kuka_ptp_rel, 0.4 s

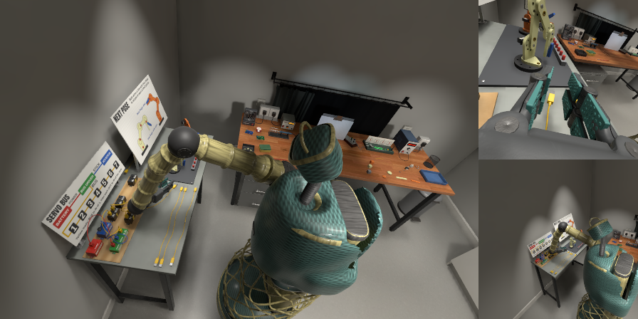R joints 122 -11 3 98 -50 -86 -21, 654 -307 82, -41 -87 -28, -91 42 0, 27. Torso joints 660. Base. Camera 402 508 1140, -10 -71 -70, -99 -1 15

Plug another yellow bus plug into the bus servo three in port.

PTP_REL {A1 -3.90, A2 -0.16, A3 -1.08, A4 -1.30, A5 -0.31, A6 1.38, A7 2.16}
